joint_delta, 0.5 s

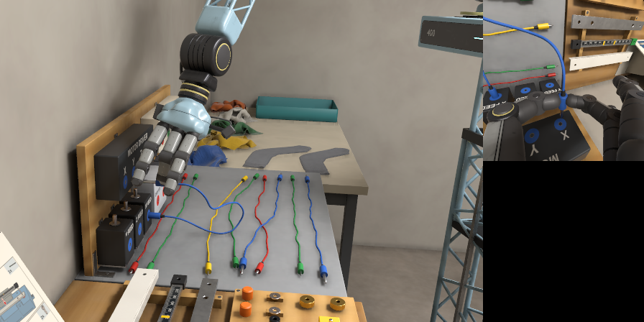R joints 15 69 34 91 -58 11 -23, 850 195 179, 32 34 -89, 23 88 42, 6, tips 0 -16 157, 30 92 177, 0 13 160, -30 92 177. Torso joints 840. Base. Camera 880 1143 529, -18 -94 -30, -98 18 4

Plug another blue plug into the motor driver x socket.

R524527539468508541462494t500512493i500500500m500481489r500499500 B500500500
